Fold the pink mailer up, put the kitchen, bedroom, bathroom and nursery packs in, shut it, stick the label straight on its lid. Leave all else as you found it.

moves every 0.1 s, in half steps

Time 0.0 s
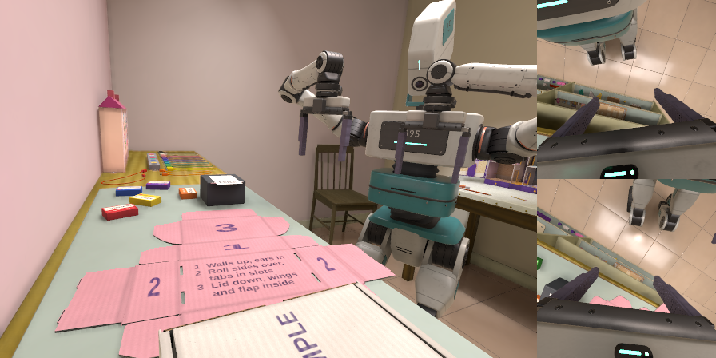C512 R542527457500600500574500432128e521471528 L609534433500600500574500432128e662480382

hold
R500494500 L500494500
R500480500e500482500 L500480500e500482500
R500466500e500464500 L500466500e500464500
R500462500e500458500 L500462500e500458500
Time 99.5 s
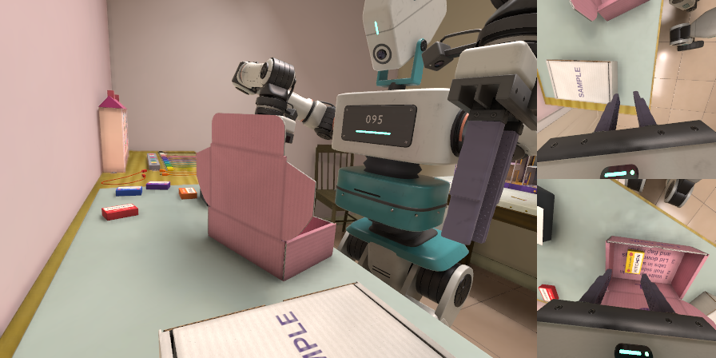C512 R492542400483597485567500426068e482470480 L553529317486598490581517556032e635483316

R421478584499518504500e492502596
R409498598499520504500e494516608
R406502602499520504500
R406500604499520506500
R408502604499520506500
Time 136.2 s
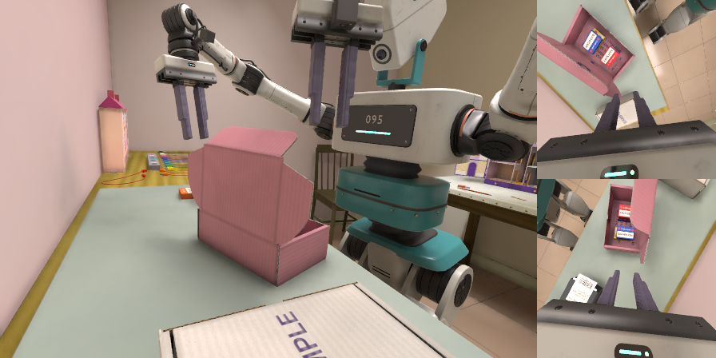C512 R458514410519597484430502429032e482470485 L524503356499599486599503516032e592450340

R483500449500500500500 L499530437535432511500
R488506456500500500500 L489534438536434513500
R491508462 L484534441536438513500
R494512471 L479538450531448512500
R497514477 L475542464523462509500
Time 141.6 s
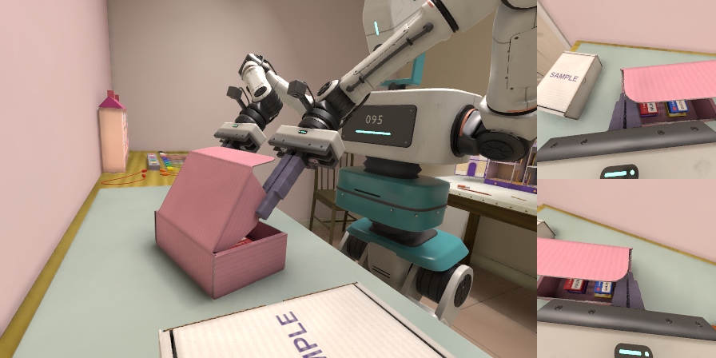C512 R464540394446570453436502577002e486462493 L498540356448570452430497572002e581448351

R494522501481502519500e471556504 L492520497481500521500e459530502
R494520501483502518500e476552501 L492518497483500520500e459530506
R494514501488502512500 L496514497486498514500e467526507
R496510499491502509500 L498510500491498509500e476526501
R498506500 L498506500495498505500e485522494
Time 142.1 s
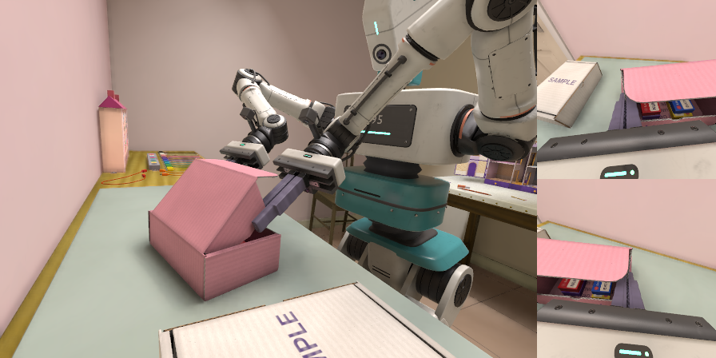C512 R463544394436554445436503577002e480474493 L497544355438554444431497573002e572455352

R500504500498502502500 L500502500497498504500
L500500498e497510493
hold
L500500498
R500500502
L500500498500498500513
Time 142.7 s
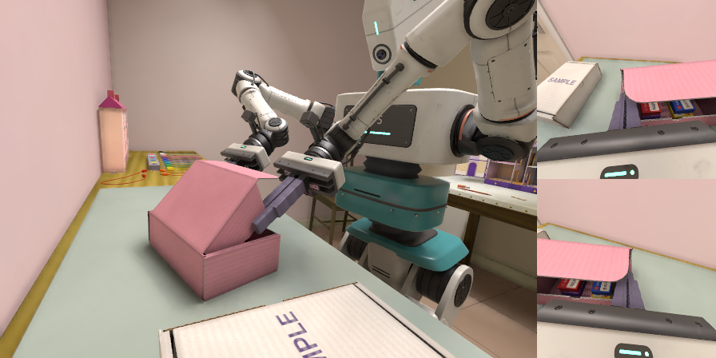C512 R463545394436553445436503577002e480474492 L496545355437553443431496573002e572457350

L500500498
hold
hold
hold
L500500502
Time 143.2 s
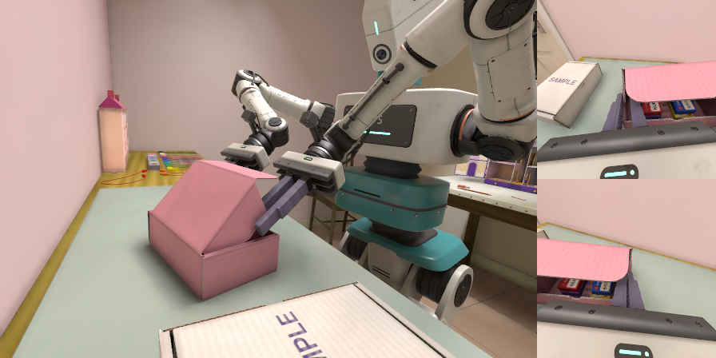C512 R463545394435553445437503578002e480474492 L497545355438553443431496572015e572457350

L501498504
L510492512
L523482520
L544468520503502496500
L558458517504504486500
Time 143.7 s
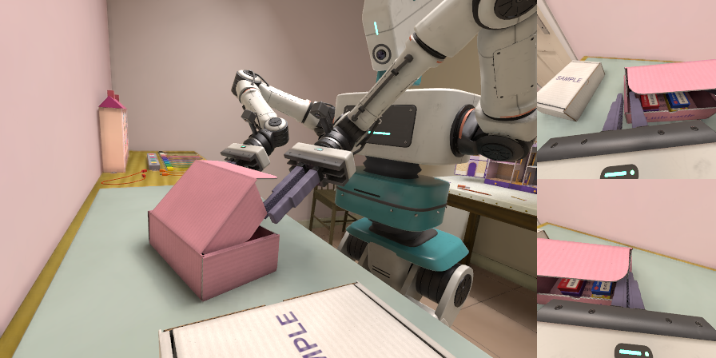C512 R463545394435553445437503577002e480474492 L504540359438555444431497573015e575454350

L558452504504514472500e588448476
L550452493502526460500
L536452489495538453500
L521452493491546448500
L510452497490552446500
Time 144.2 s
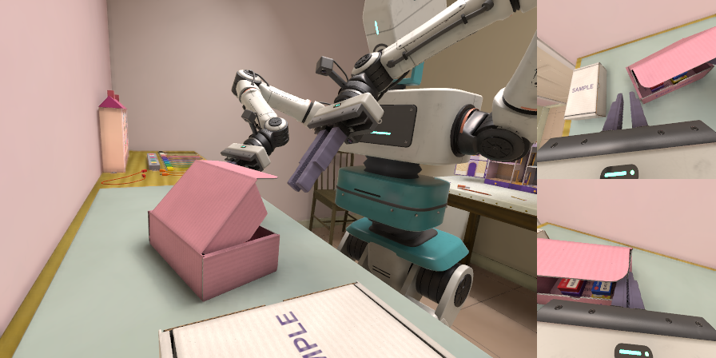C512 R463545394435553445437503577002e480474492 L514526358450576459461523589015e599444343

L504454501489558448500e526514473
L495462507491564448500e494532469
L480472515495570449500
L475482517498560459500
L484492510499532480500
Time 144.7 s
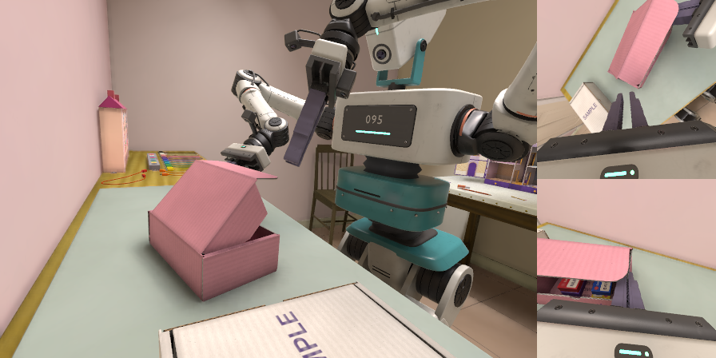C512 R463545394435553445437503577002e480474492 L510518360468592477524531592015e597450337

L495500503499510496500
L500500500
hold
L491496505501514492531
L473492516502544474500
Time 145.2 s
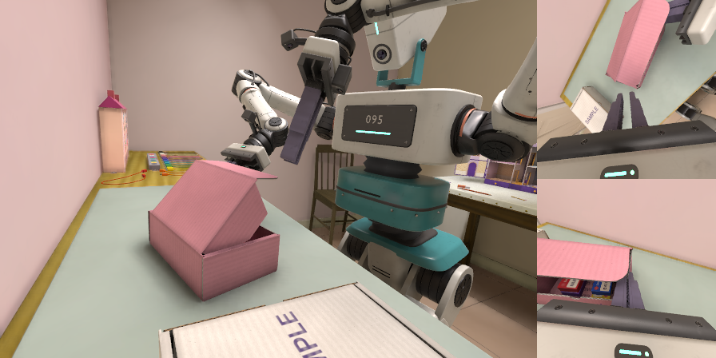C512 R463545394435553445437503578002e480474492 L509517361471594481535529589015e595451337

L456488526504562460500
L445488530508558459500
L441494532513546466500
L441500530514526474500
L442506526513512480500
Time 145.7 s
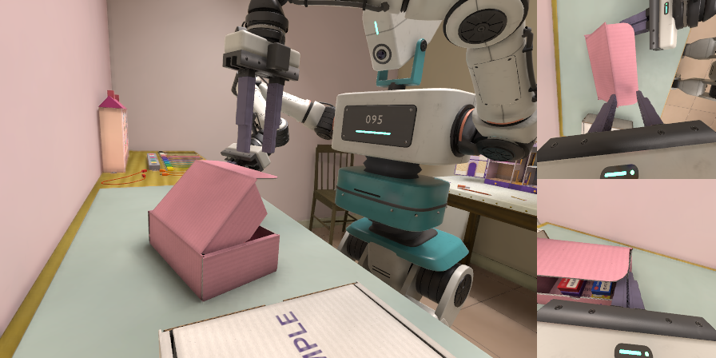C512 R463545394435553445437503578002e480474492 L494516370499600498574502568046e569460350

L448516521512504486500
L458534512509502491500
L473542504507500495500
L490540503
L500528502
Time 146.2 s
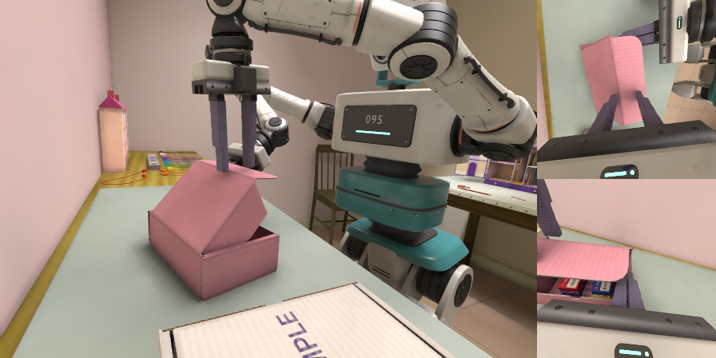C512 R463545394435553445437503578002e480474492 L487525373506600505575492566046e556470361

L504516501
L504506503
hold
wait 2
R498500500500500498513
hold
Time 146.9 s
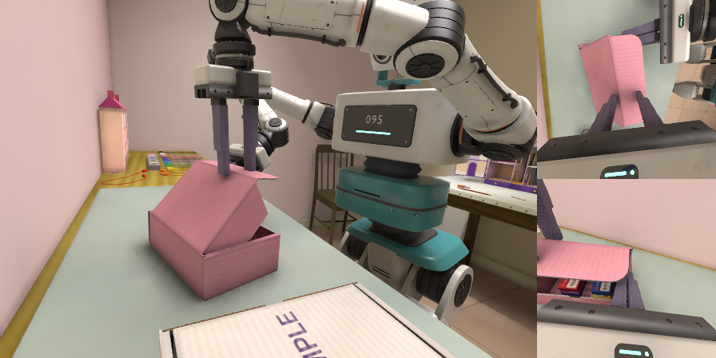C512 R463545394436553445437503577002e480475493 L488526373505600505575493566046e557470359

hold
R500500500500500500500
R507494505
R518486515
R524474532503500496500
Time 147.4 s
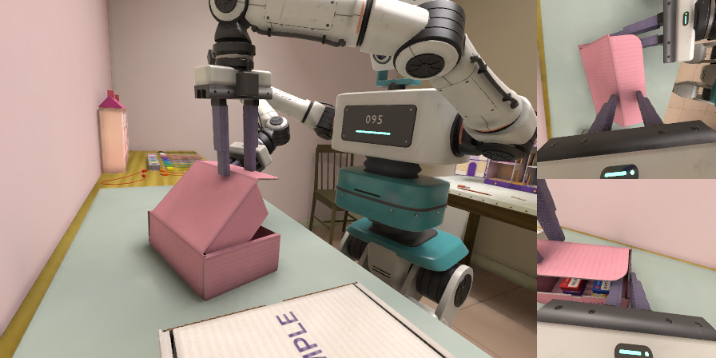C512 R464543395436553445437504577015e480474494 L488526373505600505575493566046e557470359

R523462550505498491500e521466564
R504462553511492481500e527476595
R476470539514482470500e525508609
R455478516514476462500e513532589
R451484491506472456500e500540544
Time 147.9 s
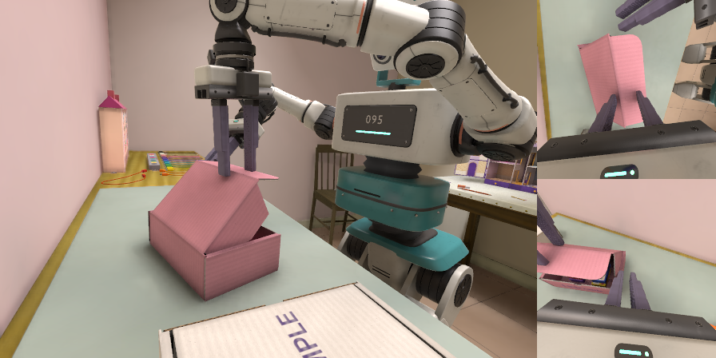C512 R462535406455570445430511570015e486473517 L488526373505600505574493566046e557470359

R451490473503472454500e482544497
R455498461501476452500e471544461
R462504456501478450500
R466506453499482453500
R472504454498486459500
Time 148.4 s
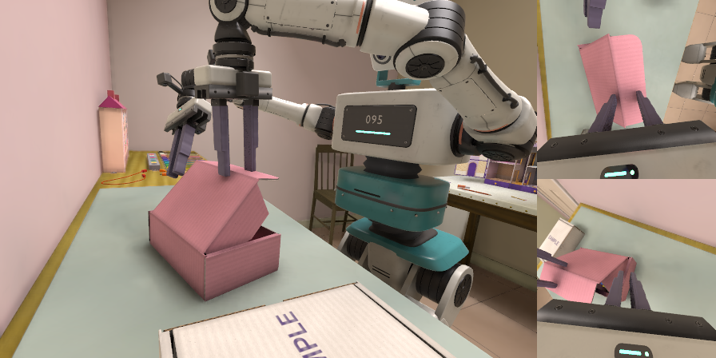C512 R450534396502580440428543555015e479483505 L488526373505600505575493566046e557470359

R476506458499488464500
R475504460499490467500
R483510453498494471500
R494516443499496478500
R504520434500496484500
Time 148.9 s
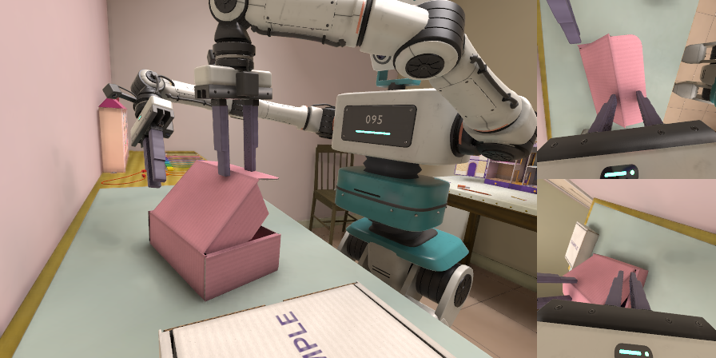C512 R446536383532574441440564548015e477491477 L488526373505600505574493566046e557470359

R515528421499498492500
R526534417
R522526432
R512516457
R505508479
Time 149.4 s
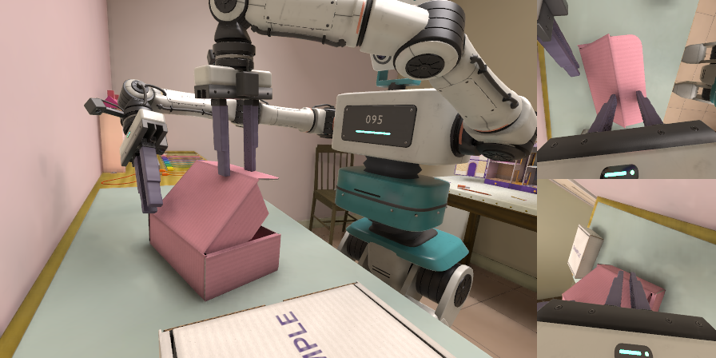C512 R452543365535573441442566547015e484497455 L488526373505600505574493566046e557470359

R499504490
R499502496
hold
hold
hold
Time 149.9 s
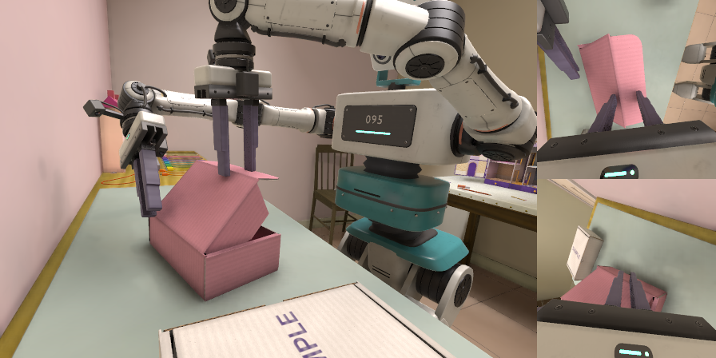C512 R452544363535573441442566547015e484497453 L488526373505600505574493566046e557470359

hold
R506514489
R512530475
R521542467
R523544465
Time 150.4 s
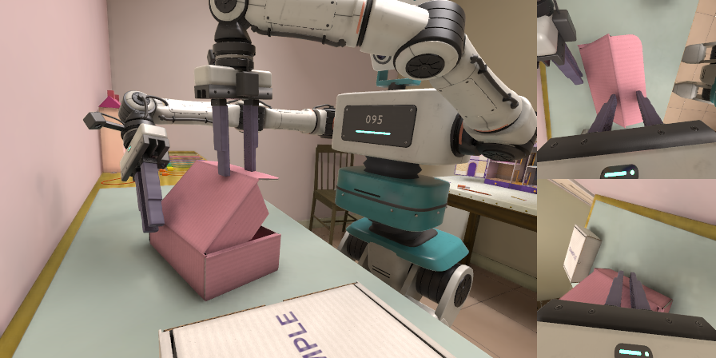C512 R455550358535573441442566547015e487500449 L488526373505600505574493566046e557470359

R522536477
R520522491500502500500 L500502498497500504500
R512510502 L498508498486500514500
R508502503 L497512495474500527500
L497514495471500532500e547454468
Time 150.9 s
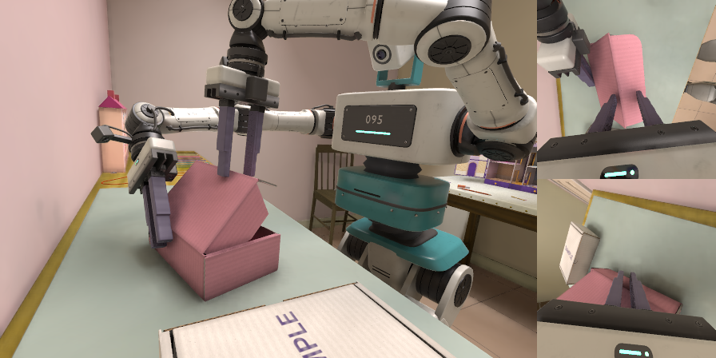C512 R459555356534573441442566548015e484502454 L487527373491599492574512566046e562466354

R502500502 L495514493474500529500e539460483
L495518493481500521500
L493522493490500513500
L491526493
L491530493
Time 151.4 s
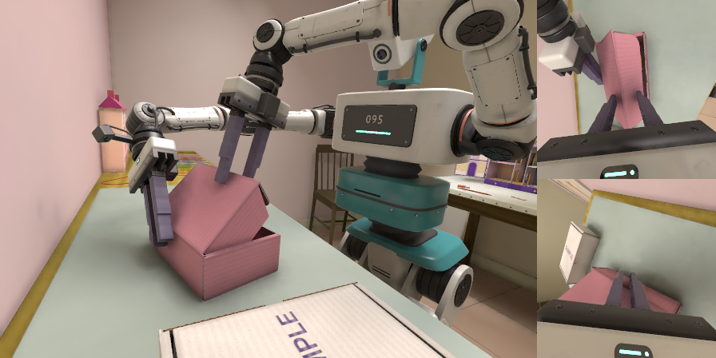C512 R459555357534573441442566548015e484502454 L486532371477595480571530564047e568461351

L493530495498502500500
L496526497495502503500
L498524500493500507500
L500522498491498509500
L502522500488500512500
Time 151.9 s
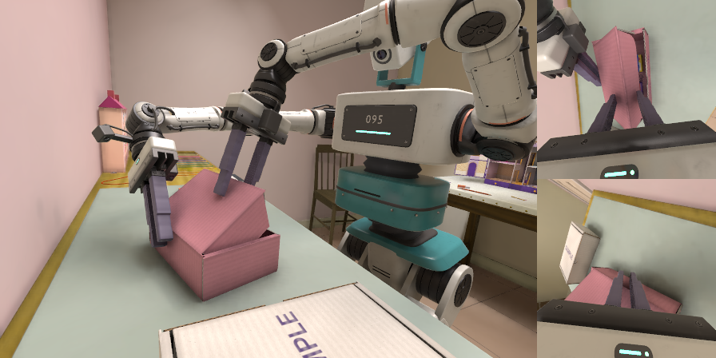C512 R459555357534573441442566548015e484502454 L485538371472593475569538561047e568461351

L504522503486500514500
L504522503486500514500
L502520500488500512500
L502514500493500509500
L500508498
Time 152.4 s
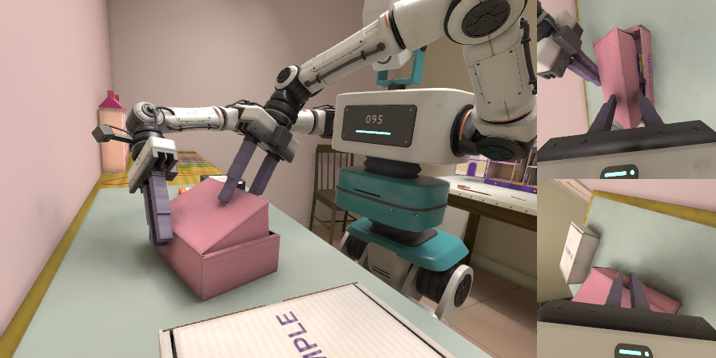C512 R459555357534573441442566548015e484502454 L487542372461586466565551557047e569458352

L498504498498498502500
hold
hold
L500508498495500503500
L500512500495500505500
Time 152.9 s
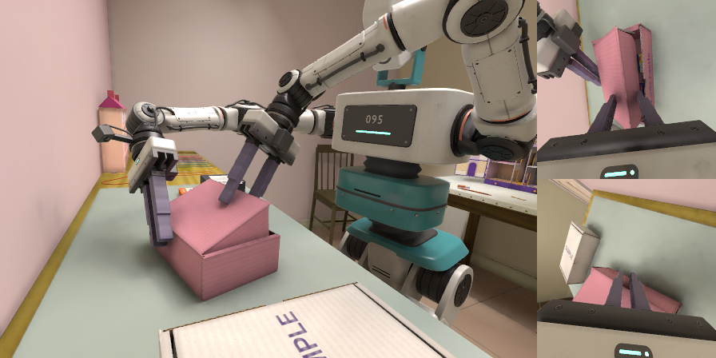C512 R459555357534573441442566548015e484502454 L487543372460584464563554556047e569458353

L504512503503500496500
L505510505514500484500
L509508507529498468500
L513504510539498457500
L511504510543500452500
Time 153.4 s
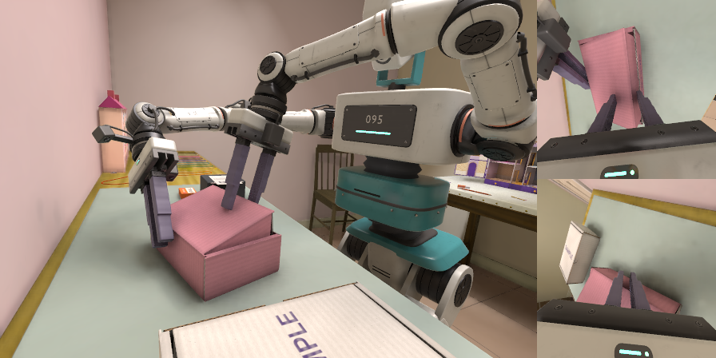C512 R459555357534573441442566548015e484502454 L489544374482597483572525565046e567464350

L507510509544500450500
L505512507541500455500
L503514507536502463500
L503516505526502473500
L503518505517500482500
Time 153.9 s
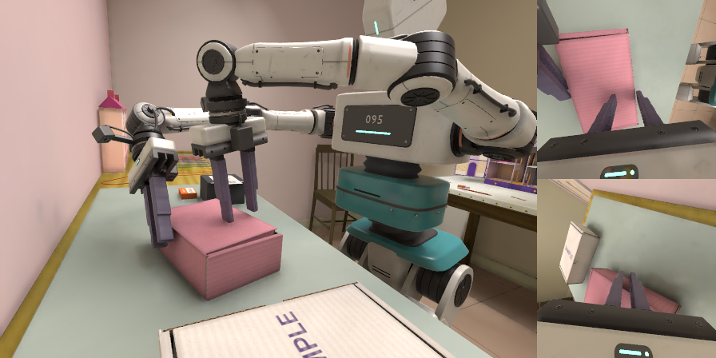C512 R459555357534573441442566548015e484502454 L490547375515598513573480565046e555481356

L501516504509500491500
L501512504
hold
hold
L502506502
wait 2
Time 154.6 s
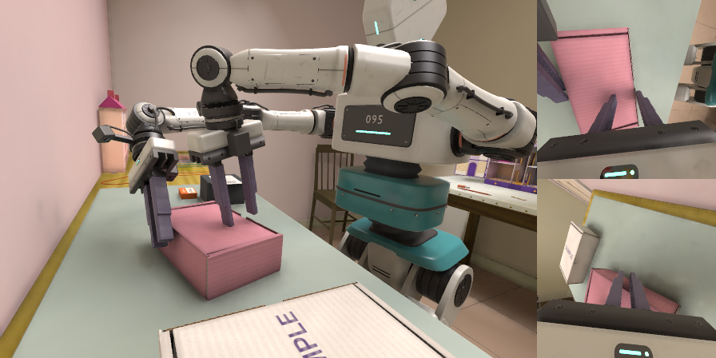C512 R459555357534573441442566548015e484502454 L490548375517597515572477565046e553483358

R488490502 L501490504500502502484
R477476507 L501474506497504508500
R469456522502500500500 L496458516495510518500
R466440538506500501500 L492452529496520528500
R479432549515502506500 L485464548500534538500e544454460
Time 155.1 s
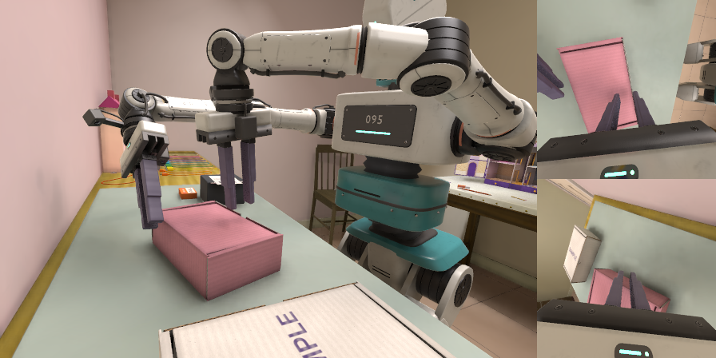C512 R453546361534574442442565549015e487498449 L489541378505599511580489559030e558476353

R502436553529502510500 L481478564508546546500e545470454
R523446552542504514500 L479486574511552550500
R536456542548506517500 L479490576511554550500
R534468531540504514500 L479490578513556550500
R521480521527502508500 L480490582513556550500
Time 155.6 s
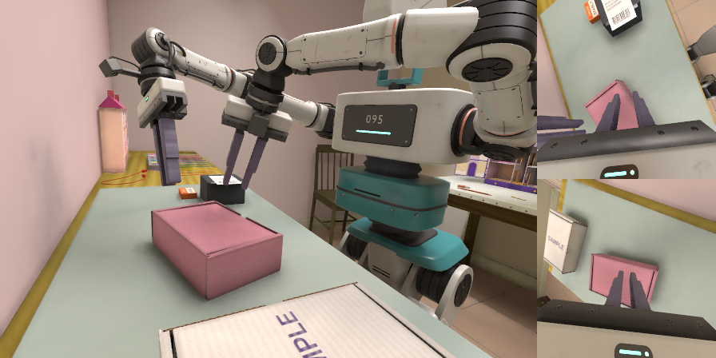C512 R458532373522593470438537569015e488481453 L483537397469592526595528517030e568474341

R509492509514500504500 L480490582513554550500
R505498505506500501500 L482490582511554550500
R502498502 L484492581511556552500
L486492581513556552500
L488492581513554550500
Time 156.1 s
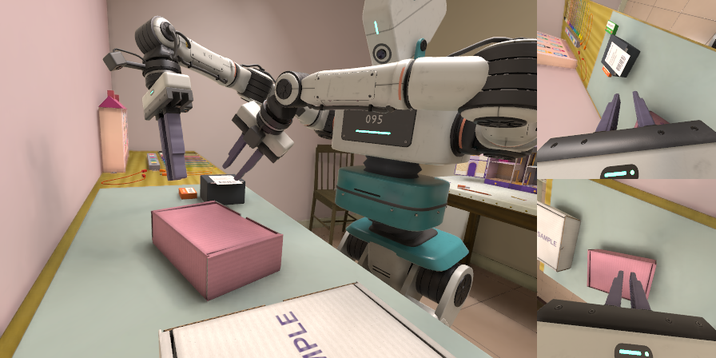C512 R460531375520595477438531572015e490479451 L479534420451567556569569477030e570490334

L491494579511554550500
L491500574509552548500
L495512564510546544500
L500532544507534533500
L503550525505522523500
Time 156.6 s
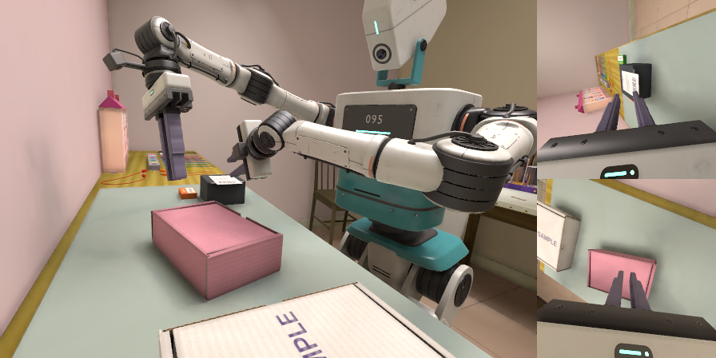C512 R460531375520595477438531572015e490479450 L477536438459542581523591465030e565517339

L503550508
L502538498499504504500
L503522496
L500510498
hold
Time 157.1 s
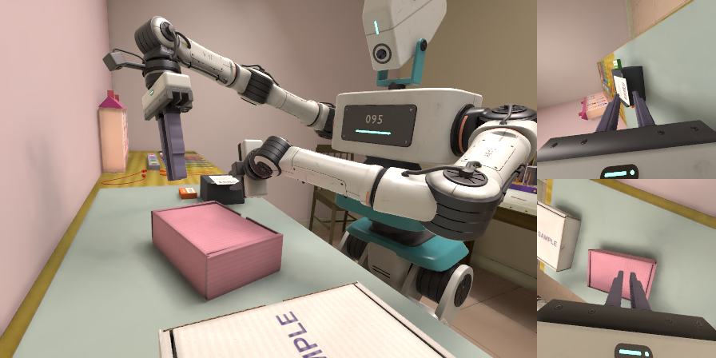C512 R460531375520595477438531572015e490479450 L478545438461539584516592464030e567525341

L500502500
hold
hold
L497502504
L494504511
L491510523
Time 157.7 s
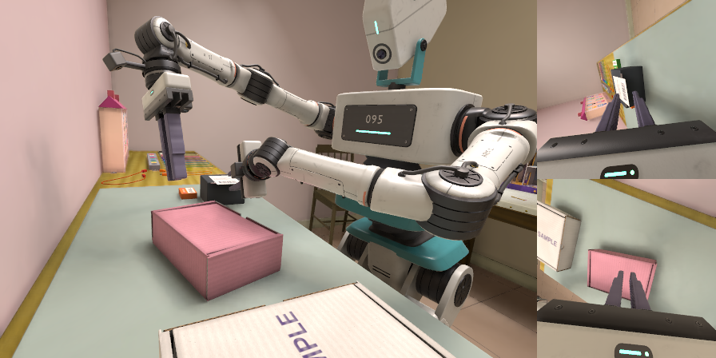C512 R460531375520595477438531572015e490479450 L477546440462539584516592464030e566526342

L486514528
L484514530
L486514530e483498522
L489510523
L492506515500498500500
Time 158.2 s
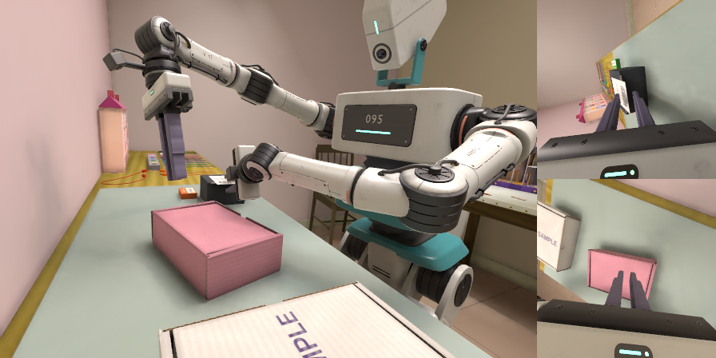C512 R460531375520595477438531572015e490479450 L474549447461539584516592464030e561526348

hold
hold
hold
L500492500500500500470
L500484500
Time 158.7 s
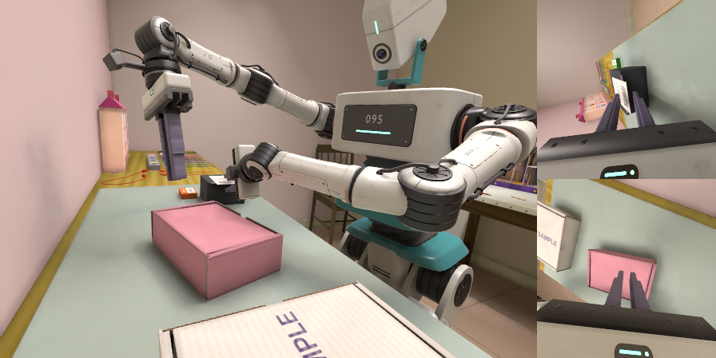C512 R460531375520595477438531572015e489479450 L473548448461539583516592464030e561526348

L500486500
L500494500
hold
hold
hold
hold
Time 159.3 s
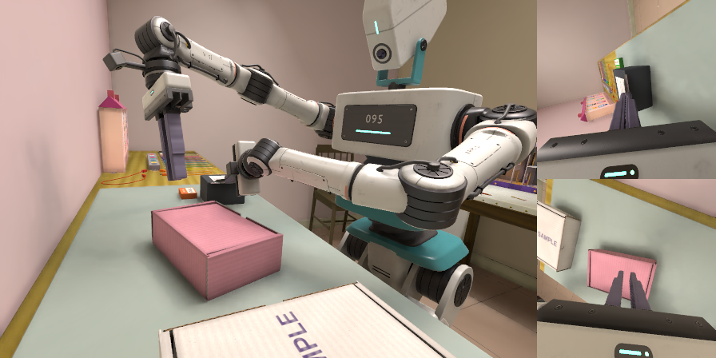C512 R460531375520595477438531572015e489479451 L473546448461538584516592465000e561525348

L500500500
L500492502
L497472506
L495454509
L494442513
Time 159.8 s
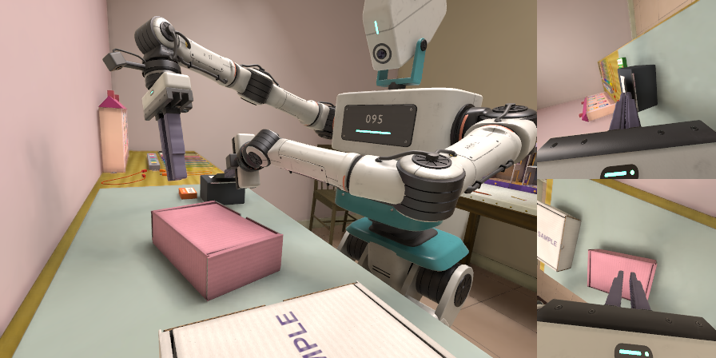C512 R460531375520595477438531572015e490479450 L473541449461539583516592464000e559521348

L494438511500498500500
L494444499500490500500
L494458483500480500500
L496478471500476502500
L498492469502476502500e519436466
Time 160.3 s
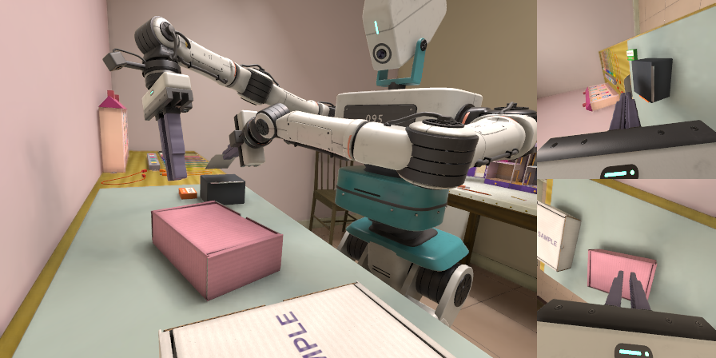C512 R460531375520595477438531572015e490479450 L471528447451539578520592466000e559508344

L499500467502476502500
L501500466500476500500
L505502468500476498500e519452482
L505502466500474500500
L502504460502470500500
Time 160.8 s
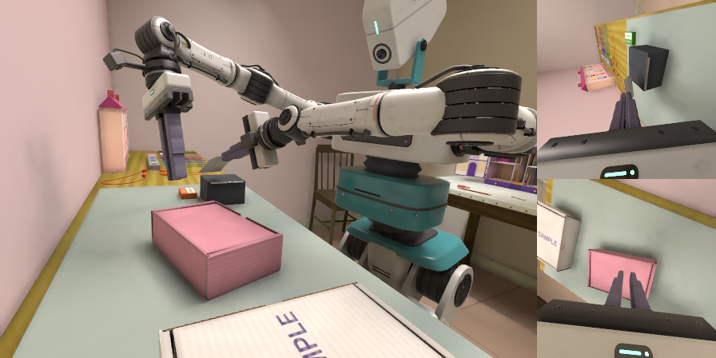C512 R460531375520595476438531572015e490479450 L472529438434539565526592472000e565496338

L496500455502468502500
L499500453500468502500
L501504439500458502500
L504506420500444502500
L508504406501436504500e503550508
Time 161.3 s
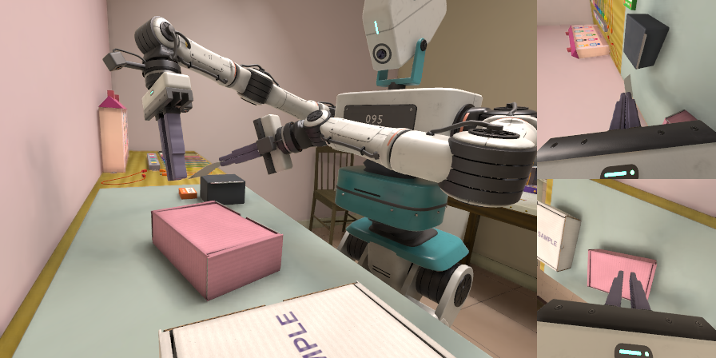C512 R460531375520595477438531572015e490479451 L472530423414537536534593484000e569514335

L510502402501434504500e492526515
L512506405500434502500e476456513
L514508405500434502500e462412523
L516504403499434504500e463430529
L520506402500434502500e462450539
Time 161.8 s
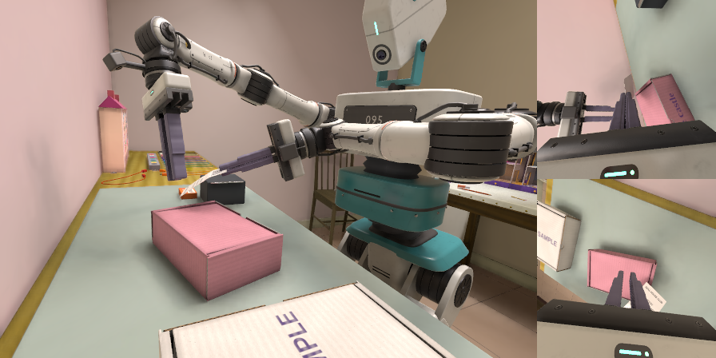C512 R460531375520595477438531572015e490479450 L476531397408534481533594506000e563505339

L522508406500434502500e463442543
Re502498500 L521508412498438500500e465440547
L516502432498452500500e476448537
L513502455500468500500e484464530
L507504477500482500500e491474519
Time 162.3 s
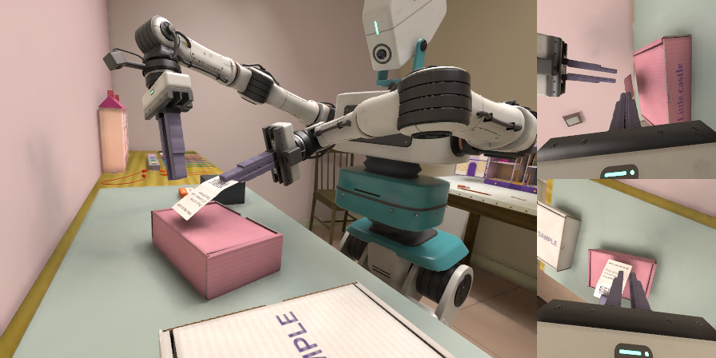C512 R460531375520595477438531572015e490479450 L481532377427532440525595521000e556492349

L503500490e496480512
L503500496e499490506
L500500498500498498500
hold
L500500502500500500500
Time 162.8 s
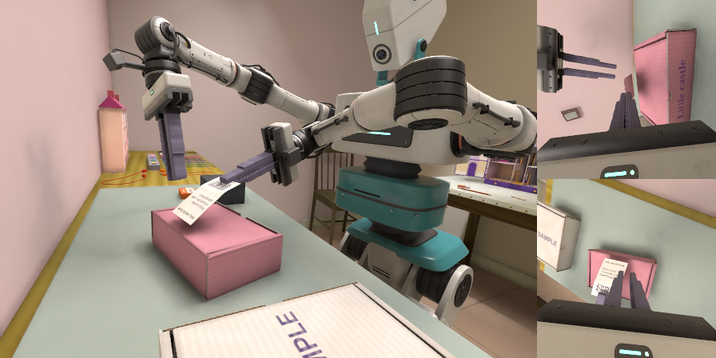C512 R460531375520595477438531572015e490479450 L481532375429533437525595521000e556490350

L500502500
R507508491 L500506500
R517518480 L502512500e497494508
R531532464 L504524503500498500500e494484513
R541542451 L505532505e491486519
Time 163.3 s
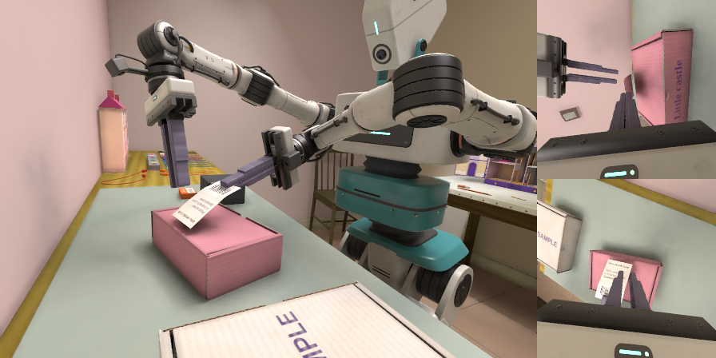C512 R463534370520595477438531572015e490480448 L481535375429532437524595521000e555488352

R542548449500498500500 L507536507e489492523
R534546458 L509536507e491486521
R522538475 L509528507e493486519
R510530489 L505518505e493494517
R502526498 L504510503e497496508
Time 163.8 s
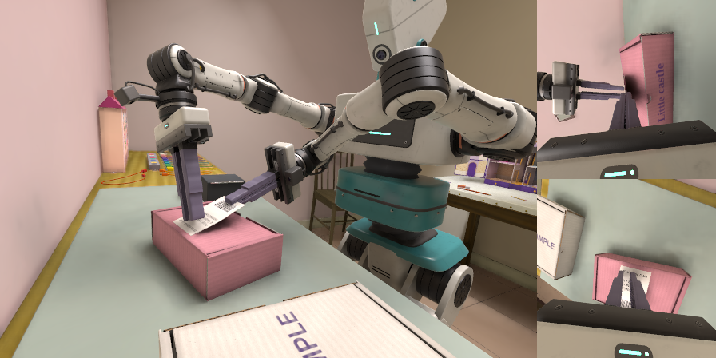C512 R471546361521595477437531571015e493486443 L483543377429532437524595521000e553486357

R498524500
R498518502
R498514500
R498514500
hold
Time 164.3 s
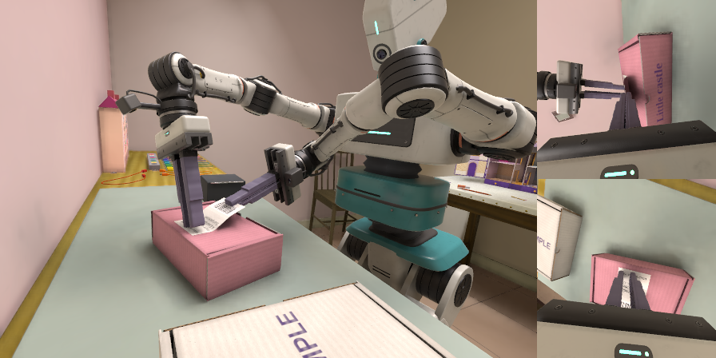C512 R471548362521595477437531571014e492487444 L483543377430532437524595522000e553485357

hold
L500498500500500500512
hold
hold
hold
